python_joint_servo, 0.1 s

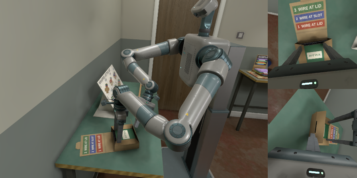R joints 78 1 -116 117 26 -64 30, 444 192 55, 38 49 -78, 85 16 51, 0. L joints 45 43 -53 111 -123 101 64, 554 266 52, 7 2 -100, 18 -98 -1, 98. Torso joints 778. Base. Camera 540 1001 670, -8 -91 -42, -100 6 5
right.servo_j([1.364, 0.026, -2.031, 2.042, 0.448, -1.114, 0.528])
right.gripper.move(0.000)
left.servo_j([0.785, 0.753, -0.931, 1.941, -2.141, 1.765, 1.116])
left.gripper.move(0.098)
torso.move(0.778)
base.move(0.000, 0.000, 0.000)

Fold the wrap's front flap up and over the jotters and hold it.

right.servo_j([1.362, 0.025, -2.036, 2.027, 0.466, -1.096, 0.519])
left.servo_j([0.774, 0.754, -0.935, 1.933, -2.137, 1.752, 1.105])
torso.move(0.777)
